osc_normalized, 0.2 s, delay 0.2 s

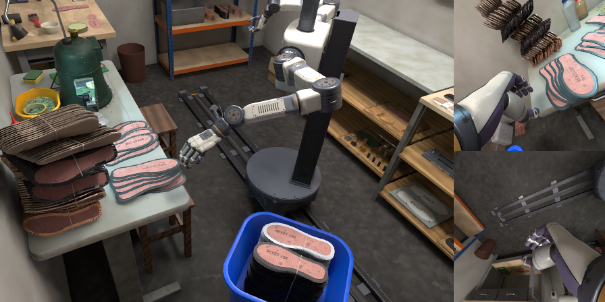R 459 -564 885, 92 -23 -31, -30 7 -95, 21, tips 15 29 125, 21 65 125, 4 65 125, -12 65 122, -28 67 109. L 264 753 868, 19 24 -95, -60 -74 -31, 40, tips 15 -19 125, 21 -74 125, 4 -74 125, -12 -74 122, -28 -77 109. Base. Camera -127 1579 1706, 23 -72 -65, -93 -35 6

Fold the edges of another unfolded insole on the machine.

[0.000, 0.000, 0.000, 0.000, 0.000, 0.000, 0.56, 0.000, 0.000, 0.000, 0.000, 0.000, 0.000, 0.000, 0.000, 0.000, 0.000, 0.000, 0.000, 0.000, 0.000, 0.000, 0.000, 0.000, 0.000, 0.000, 0.000, 0.000, 0.17, 0.000, 0.000, 0.000, 0.000, 0.000, 0.000, 0.000, 0.000, 0.000, 0.000, 0.000, 0.000, 0.000, 0.000, 0.000, -0.038, 0.033, -0.055]
